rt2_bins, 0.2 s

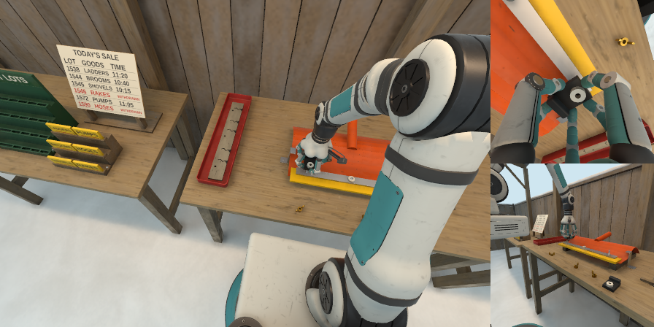R 502 52 119, 0 0 -100, -1 100 0, 42, tips 0 -32 146, 35 -12 146, 16 22 146, -16 23 146, -37 -12 146. Base. Camera 10 201 833, 52 10 -85, 20 -98 0

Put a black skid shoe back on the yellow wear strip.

0 128 128 127 128 128 128 211 128 128 128 128 128 128 129 128 129 127 128 129 128 128 128 128 128 128
